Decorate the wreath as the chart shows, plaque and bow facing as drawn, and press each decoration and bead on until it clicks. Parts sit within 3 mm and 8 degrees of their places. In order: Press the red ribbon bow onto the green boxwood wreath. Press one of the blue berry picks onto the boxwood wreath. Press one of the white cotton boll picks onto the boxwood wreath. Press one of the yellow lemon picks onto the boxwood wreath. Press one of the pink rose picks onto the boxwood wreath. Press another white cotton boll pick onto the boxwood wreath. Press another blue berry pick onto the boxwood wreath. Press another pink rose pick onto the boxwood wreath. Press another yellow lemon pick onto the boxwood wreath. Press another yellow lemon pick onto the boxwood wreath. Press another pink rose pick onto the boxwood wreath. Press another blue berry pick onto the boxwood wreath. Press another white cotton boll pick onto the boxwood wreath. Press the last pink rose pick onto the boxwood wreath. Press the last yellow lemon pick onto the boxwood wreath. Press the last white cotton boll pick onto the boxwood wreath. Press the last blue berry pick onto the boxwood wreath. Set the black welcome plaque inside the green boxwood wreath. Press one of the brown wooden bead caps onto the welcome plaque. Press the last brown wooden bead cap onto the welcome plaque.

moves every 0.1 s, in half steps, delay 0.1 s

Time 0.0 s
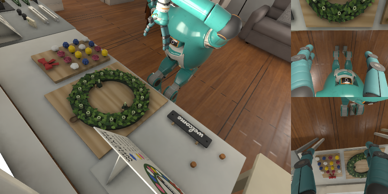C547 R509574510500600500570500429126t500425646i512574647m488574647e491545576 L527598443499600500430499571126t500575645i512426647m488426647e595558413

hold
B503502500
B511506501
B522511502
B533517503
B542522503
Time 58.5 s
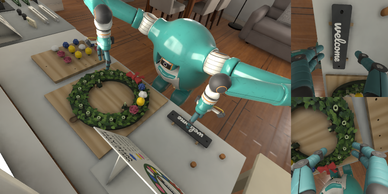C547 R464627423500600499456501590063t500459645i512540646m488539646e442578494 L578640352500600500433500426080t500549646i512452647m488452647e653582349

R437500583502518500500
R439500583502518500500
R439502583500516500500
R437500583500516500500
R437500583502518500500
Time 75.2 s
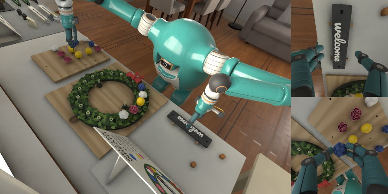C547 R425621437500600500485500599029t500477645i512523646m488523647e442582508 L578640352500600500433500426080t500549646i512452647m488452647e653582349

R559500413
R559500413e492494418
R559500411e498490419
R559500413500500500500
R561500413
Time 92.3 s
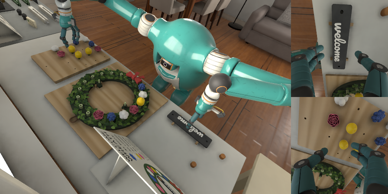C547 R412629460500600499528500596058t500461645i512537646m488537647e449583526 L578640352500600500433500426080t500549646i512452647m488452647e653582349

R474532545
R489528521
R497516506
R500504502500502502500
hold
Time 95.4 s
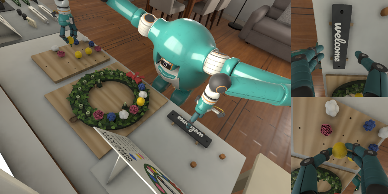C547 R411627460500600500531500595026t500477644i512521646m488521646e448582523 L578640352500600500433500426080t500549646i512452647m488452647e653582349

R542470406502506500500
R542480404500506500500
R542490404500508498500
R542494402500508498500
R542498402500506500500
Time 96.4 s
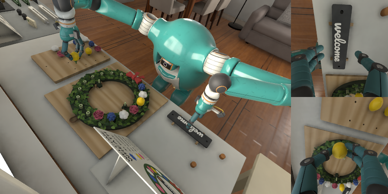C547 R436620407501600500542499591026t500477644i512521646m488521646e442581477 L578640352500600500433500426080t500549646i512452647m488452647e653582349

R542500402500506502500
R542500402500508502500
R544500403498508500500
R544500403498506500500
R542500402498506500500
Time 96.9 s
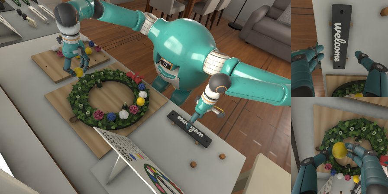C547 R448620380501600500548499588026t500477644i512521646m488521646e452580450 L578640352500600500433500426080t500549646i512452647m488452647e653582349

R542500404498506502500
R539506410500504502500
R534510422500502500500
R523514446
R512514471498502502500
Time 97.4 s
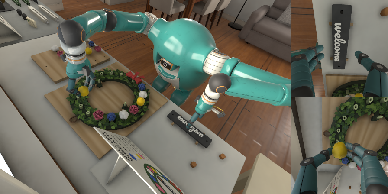C547 R458621357501600501552499586026t500477644i512521646m488521646e474580427 L578640352500600500433500426080t500549646i512452647m488452647e653582349

R503510490
hold
hold
hold
hold
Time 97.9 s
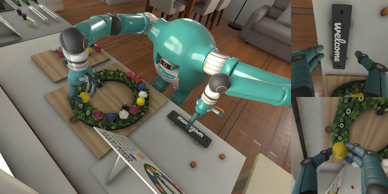C547 R459623355500600500552500585026t500477644i512521646m488521646e474581426 L578640352500600500433500426080t500549646i512452647m488452647e653582349

R498514500
R498530500
R498546500
R500556500
R500552500
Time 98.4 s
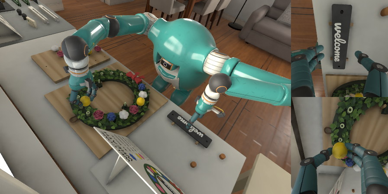C547 R459632355500600500552500585026t500477644i512521646m488521646e470586428 L578640352500600500433500426080t500549646i512452647m488452647e653582349

R500540500
R500530500
R498528500
R500524500
R500526500
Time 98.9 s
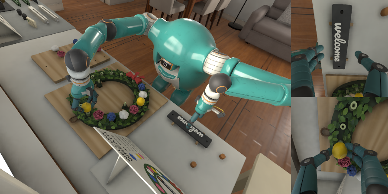C547 R459641355500600500552500585026t500477644i512521646m488521646e468590429 L578640352500600500433500426080t500549646i512452647m488452647e653582349

R496528500t500527488i500476490m500475490
R498524498
R498524498
R496524498t500527488i500477491m500476491
R496522498
hold
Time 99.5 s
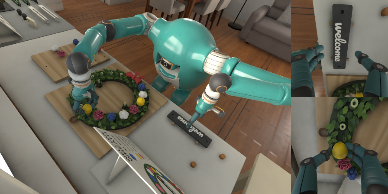C547 R459643355501600499552500585026t500478644i512521646m488522646e467592429 L578640353500600500433500426080t500549646i512452647m488452647e653582349

R496520498t500521492i500482494m500481494
R496510498t500507498i500494499m500493499
R496500498t500499500i500501500m500501500
R496498498t500498500i500501500m500501500
R498494498t500496500i500502499m500502499
R498484500t500495500i500502499m500502499
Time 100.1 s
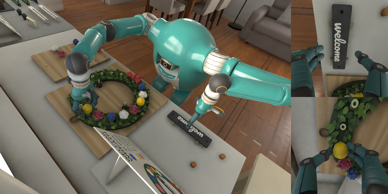C547 R459642355501600500552500585032t500476644i512525647m488526647e468591429 L578640352500600500433500426080t500549646i512452647m488452647e653582349

R498470502t500487501i500513500m500513500
R496450516500498500500i500514500m500514500
R494438535500496500500t500491501i500510500m500510500
R488448563500486500500i500503500m500503500
R481470586500474500500
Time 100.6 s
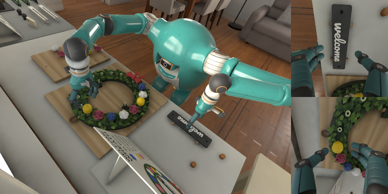C547 R457630362500600500548500588058t500462645i512538646m488538647e461585436 L578640352500600500433500426080t500549646i512452647m488452647e653582349

R479486590500468500500
R481494586502464498500
R484498583502462498500
R484500583502462500500
R482500582500462500500e468494583
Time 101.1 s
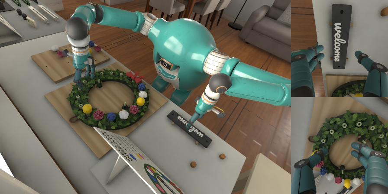C547 R453628384500600500520500598058t500462645i512537646m488538647e448584455 L578640352500600500433500426080t500549646i512452647m488452647e653582349

R482502582500462498500e474494583
R482500582502462498500e479500576
R482500582502464500500
R482500582500464500500
R482502582500464498500
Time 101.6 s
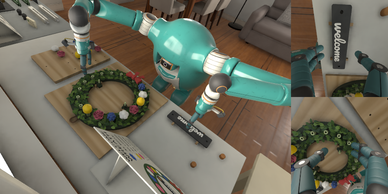C547 R447628409500600499480500598058t500462645i512537646m488538647e440584483 L578640352500600500433500426080t500549646i512452647m488452647e653582349

R482500582500462498500
R482500582502462500500
R482500580502464500500
R482500580500464500500
R482500582500462500500
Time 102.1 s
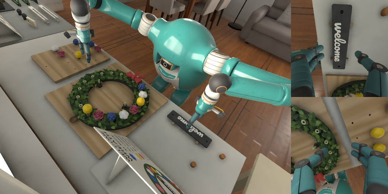C547 R442628432500600500447500585058t500462645i512537646m488538647e441584506 L578640352500600500433500426080t500549646i512452647m488452647e653582349

R482500582500462500500
R482500582500462500500
R482502582500464500500
R482504580500464500500
R482508580500464500500
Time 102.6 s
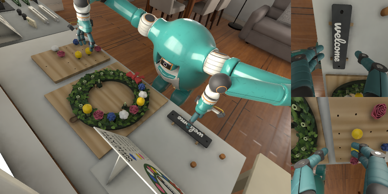C547 R437628454500600499421500561058t500462645i512537646m488538647e450581528 L578640352500600500433500426080t500549646i512452647m488452647e653582349

R482518580502468500500
R485528575502476500500
R490532549500486500500
R495528522
R497516506
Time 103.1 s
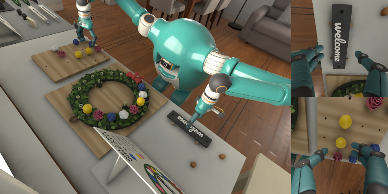C547 R433635470500600500411500545058t500462645i512537646m488538647e460578541 L578640352500600500433500426080t500549646i512452647m488452647e653582349

hold
hold
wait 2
R500514500t500505500i500495500m500495500
R500528500
R500538500t500505500i500495500m500495500
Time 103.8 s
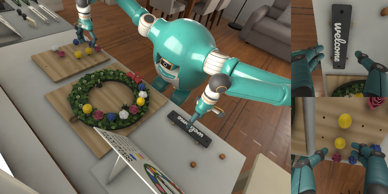C547 R433638470500600500411500545054t500464645i512535646m488536647e460578541 L578640352500600500433500426080t500549646i512452647m488452647e653582349

R500544500t500505500i500495500m500495500
R500540500t500505500i500495500m500495500
R500530500t500505500i500495500m500495500
R500518500t500505500i500495500m500495500
R500510500t500505500i500495500m500495500
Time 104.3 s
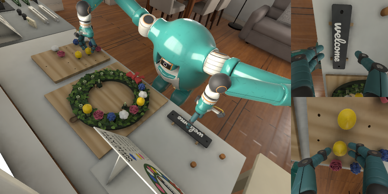C547 R433647470500600500411500545040t500471645i512528646m488529647e460579540 L578640352500600500433500426080t500549646i512452647m488452647e653582349

Rt500505500i500495500m500495500
R500502500t500505500i500495500m500495500
Rt500499500i500495500m500495500
Rt500506498i500496499m500495499
Rt500518493i500488496m500487496
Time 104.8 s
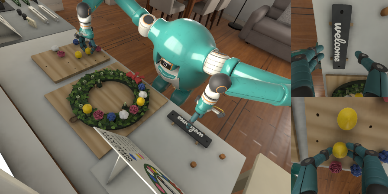C547 R433648470500600500411500545031t500474646i512523647m488523647e460579540 L578640352500600500433500426080t500549646i512452647m488452647e653582349

Rt500529487i500481492m500480492
R500498500t500530486i500478492m500478491
R500486500t500530486i500477491m500477491
R500470500e500506502
R500442496500498500500
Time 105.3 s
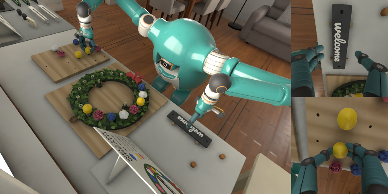C547 R433646470500600500411500545027t500478644i512522646m488522646e460579540 L578640352500600500433500426080t500549646i512452647m488452647e653582349

R502420486500496500500t500529487
R507414463502488500500
R510420437502478500500
R513438415500470498500
R514456401500464498500
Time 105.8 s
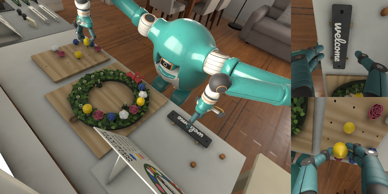C547 R435626460500600500406500534027t500478644i512522646m488522646e451581529 L578640352500600500433500426080t500549646i512452647m488452647e653582349

R517472393500464500500
R517484391500464502500e459506390
R515492391500464500500e471500392
R515496391500466500500e479502391
R517500391498464500500
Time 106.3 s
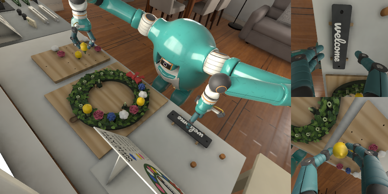C547 R439620430501600501400501500027t500478644i512522646m488522646e441583499 L578640352500600500433500426080t500549646i512452647m488452647e653582349

R516500389498464502500
R515500391498466502500e507492394
R517500391498466500500e516486399
R517500391498464500500e525486398
R515500391500464502500e535484398
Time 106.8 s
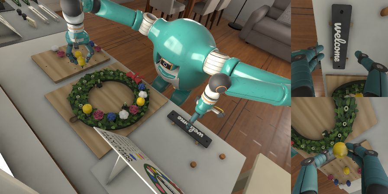C547 R444620403501600500404501470027t500478644i512522646m488522646e442582475 L578640352500600500433500426080t500549646i512452647m488452647e653582349

R516500389498464502500e543488395
R515500391498466502500e553492396
R515504399498472502500
R513510411498480502500
R508514438498490500500
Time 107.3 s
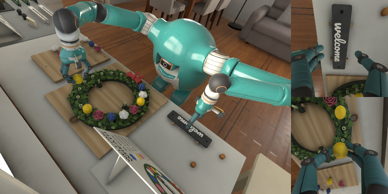C547 R449621371501600501420501440027t500478644i512522646m488522646e459580441 L578640352500600500433500426080t500549646i512452647m488452647e653582349

R504516466498496500500
R499512488
hold
R500500500500500502500
hold
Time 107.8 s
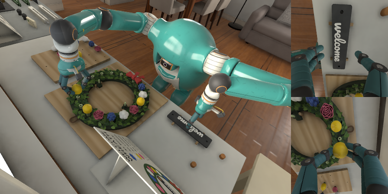C547 R449623364501600500422501437027t500478644i512522646m488522646e462581436 L578640352500600500433500426080t500549646i512452647m488452647e653582349

hold
hold
R500512500
R502526500
R502544500
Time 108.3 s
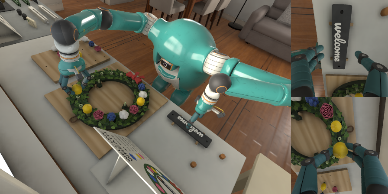C547 R450625364500600500422500437027t500478644i512522646m488522646e461582437 L578640352500600500433500426080t500549646i512452647m488452647e653582349

R500556500
R500552500
R500540500
R500530500
R500526500
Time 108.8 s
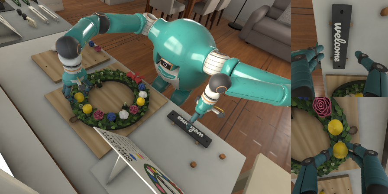C547 R450638364500600500422500437027t500478644i512522646m488522646e458589438 L578640352500600500433500426080t500549646i512452647m488452647e653582349

R500524500
R500526500
R500526500
R500522500
R500524500
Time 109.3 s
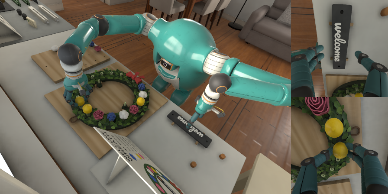C547 R450643364500600500422500437027t500478644i512522646m488522646e457591439 L578640352500600500433500426080t500549646i512452647m488452647e653582349

hold
hold
R500510500t500515495i500488497m500488497
R500500500t500501500i500499500m500499500
R500498500t500499500i500501500m500501500
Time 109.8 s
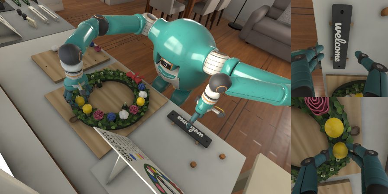C547 R450643365500600500422500437029t500477645i512523646m488523647e457591439 L578640352500600500433500426080t500549646i512452647m488452647e653582349

R500494500t500498500i500502500m500502500
R500484500t500497500i500503500m500503500
R500470502t500492500i500508500m500508500
R495452511t500484500i500516500m500516500
R484440528500502500500m500514500
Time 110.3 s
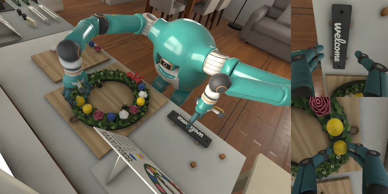C547 R449636366500600500422500437047t500467645i512532646m488532647e458588439 L578640352500600500433500426080t500549646i512452647m488452647e653582349

R469448555500504500500i500509500m500509500
R454466579500506498500
R447482590500510498500
R448494592500512500500
R448500592502510500500
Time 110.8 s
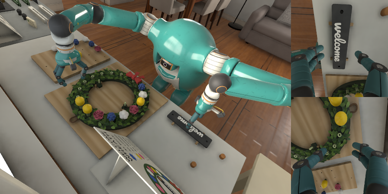C547 R437628386500600499418499443064t500458645i512540646m488540647e446584459 L578640352500600500433500426080t500549646i512452647m488452647e653582349

R446500592502510498500
R446500592500512498500
R448500592500512500500e483494587
R448500592502512500500
R448500592500510500500
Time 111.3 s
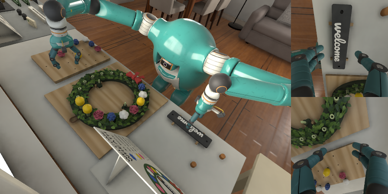C547 R423627412500600500412500453065t500458645i512540646m488540647e440584483 L578640352500600500433500426080t500549646i512452647m488452647e653582349

R446502592500510500500
R446500592500512500500
R448500592502512498500
R448502592502510500500
R447506590500510500500
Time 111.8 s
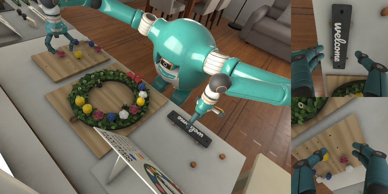C547 R408628437500600500408500462065t500458645i512540646m488540647e441584503 L578640352500600500433500426080t500549646i512452647m488452647e653582349

R447512588500512500500
R454526579500510500500
R464538564500506500500
R479538538
R492530515
